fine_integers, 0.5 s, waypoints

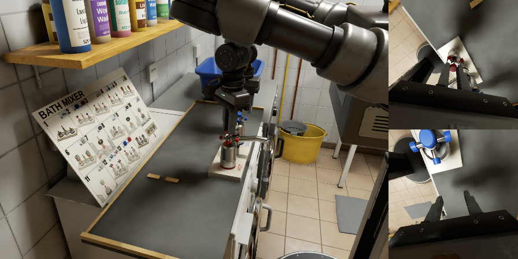R 414 -167 969, 0 0 -100, 100 -1 0, 50. L 410 92 1016, 0 1 -100, 70 -71 -1, 17. Base. Camera 274 831 1407, 27 -84 -47, -95 -31 -1
41428,-16709,96862,22317,22071,52,4988,40985,9229,101568,-29008,-11876,-56,1692,0,0,0

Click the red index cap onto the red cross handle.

41444,-16617,96839,22309,22070,50,4988,40820,8610,101094,-29053,-11889,-13,819,4,1,2
